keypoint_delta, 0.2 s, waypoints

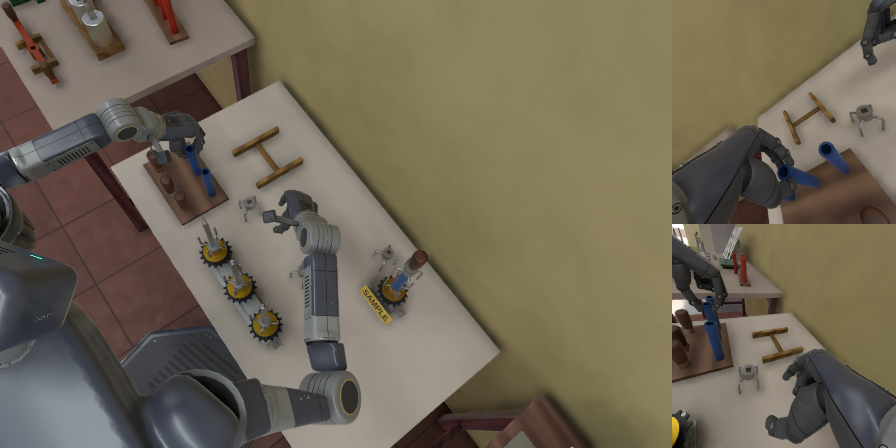R -25 1086 470, -42 90 6, 13 0 99, 36, tips 15 11 124, 15 82 125, 6 43 74, -10 41 66, -21 39 60. L -253 1067 628, 0 100 0, -77 0 -64, 14, tips 16 -30 124, 24 -58 125, 6 -61 125, -10 -40 59, -21 -40 54. Base. Camera 1946, 9 92 38, 99 -10 0

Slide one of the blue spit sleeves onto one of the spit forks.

R500500500499500495501500504t500500500i500500500m500500500l500500499 L500469498511499510489499491t500489497i499505498m500506498r500499498l500499498 B500500500
